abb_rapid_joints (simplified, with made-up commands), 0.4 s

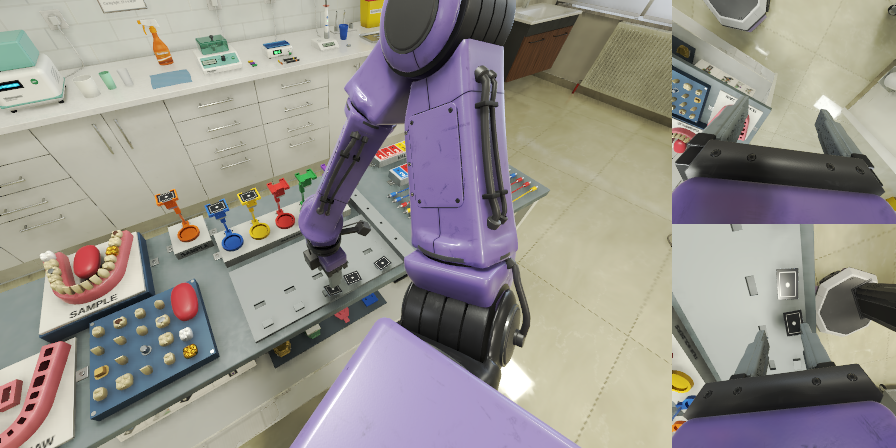R joints 156 23 -12 137 -52 -26 -28, 330 -340 63, -1 -7 -100, -94 35 -1, 45. L joints 161 -17 -50 107 52 -89 -29, 380 447 343, 0 0 -100, 0 100 0, 94. Torso joints 826. Base. Head -53 48. Camera 98 -63 649, 40 -53 -75, -80 -61 0
T_ROB_R: MoveAbsJ [155.6,22.7,-12.3,137.3,-51.5,-25.7,-28.4], v10, fine, tool0;
T_ROB_R: g_MoveTo 45.5;
T_ROB_L: MoveAbsJ [161.3,-16.5,-50.3,107.1,51.9,-88.9,-28.7], v10, fine, tool0;
T_ROB_L: g_MoveTo 94.0;
Set_torso [825.7];
Set_base [0.0,0.0,0.0];
Set_head [-52.7,48.4];

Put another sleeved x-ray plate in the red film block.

T_ROB_R: MoveAbsJ [154.4,22.2,-15.3,139.6,-56.0,-19.8,-29.0], v60, fine, tool0;
T_ROB_L: MoveAbsJ [161.3,-16.6,-50.3,107.1,51.9,-88.9,-28.7], v10, fine, tool0;
